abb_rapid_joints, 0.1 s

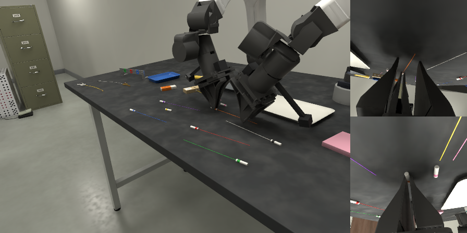R joints 12 14 114 52 64 -86, 358 -200 864, -8 43 -90, -99 -14 2, 5. L joints 48 25 105 14 68 -27, 338 -76 863, 9 -65 -76, 99 14 -1, 30. Camera 767 356 1142, -40 -82 -41, -88 47 -8
T_ROB_R: MoveAbsJ [12.0,13.6,113.9,51.8,63.8,-85.7], vmax, fine, tool0;
T_ROB_R: g_MoveTo 5.5;
T_ROB_L: MoveAbsJ [48.1,25.3,105.0,14.3,68.4,-26.8], vmax, fine, tool0;
T_ROB_L: g_MoveTo 29.9;

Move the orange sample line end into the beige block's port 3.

T_ROB_R: g_MoveTo 4.2;
T_ROB_L: MoveAbsJ [48.1,25.3,105.0,14.2,68.5,-26.3], vmax, fine, tool0;
T_ROB_L: g_MoveTo 30.0;
